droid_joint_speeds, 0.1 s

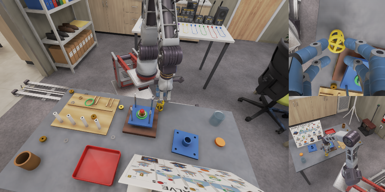R joints 14 6 128 0 46 6, 683 -93 902, -1 0 -100, 94 -34 -1, 26, tips 18 -21 147, 18 20 146, -18 21 146, -18 -21 147. Torso joints 291. Base. Camera 1062 -397 1422, -60 31 -73, 43 90 4

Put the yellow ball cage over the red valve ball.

[0.00, 0.01, 0.00, 0.00, -0.01, 0.00, 0.79, 0.000, -0.016, 0.005, 0.000, 0.019, 0.000, 0.000, 0.024, -0.002, 0.000, -0.025, -0.001, 0.000, 0.000, 0.000, 0.00]
